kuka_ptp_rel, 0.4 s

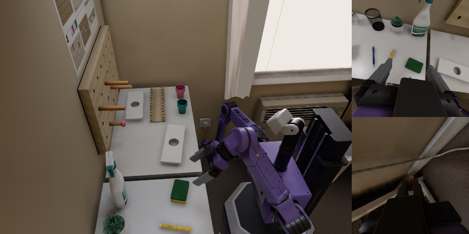R joints 115 68 -14 104 -32 62 55, 339 -613 165, 56 -55 -62, -51 37 -78, 18. L joints 159 26 76 62 -29 -120 75, 491 185 953, 71 0 -71, 0 -100 0, 94. Torso joints 194. Base. Camera 586 750 1723, -4 -74 -67, -100 6 -2

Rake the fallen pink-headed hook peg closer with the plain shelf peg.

R: PTP_REL {A1 -9.18, A2 1.62, A3 8.96, A4 -4.31, A5 -0.82, A6 -1.61, A7 0.67}
R: GRIP(0.0)
L: PTP_REL {A1 -0.02, A2 -0.08, A3 0.00, A4 -0.06, A5 0.00, A6 -0.01, A7 0.00}
